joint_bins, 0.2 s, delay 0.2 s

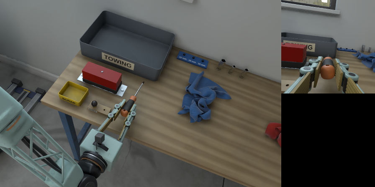R joints 5 76 75 85 85 30, 951 262 64, 4 99 -11, 100 -4 -2, 32. Torso joints 167. Camera 1084 -180 825, -12 57 -81, 92 37 12

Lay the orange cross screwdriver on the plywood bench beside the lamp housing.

128 130 126 128 128 128 1 128
